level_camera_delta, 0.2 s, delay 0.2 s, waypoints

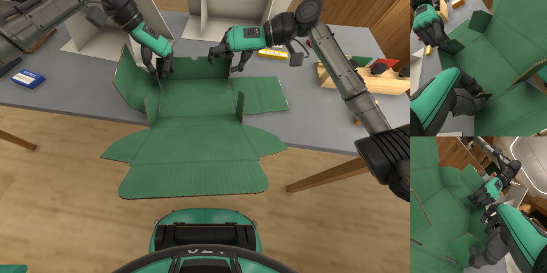R 51 321 406, -41 90 16, -91 -41 -4, 37, tips 14 11 113, 15 82 114, 6 44 74, -10 40 66, -21 39 60. L -140 337 380, -17 98 -13, -98 -17 1, 0, tips 16 -39 124, 21 -52 125, 4 -50 124, -12 -47 121, -28 -49 110. Base. Head 0 47. Camera 394, 0 89 46, 100 0 0

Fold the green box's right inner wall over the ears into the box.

R463506518499500500499t501500500i500499500m501500500r500500500l500500500 L499502501500500500500t498476489i499514494m501504499r501501499l500500500 E501500
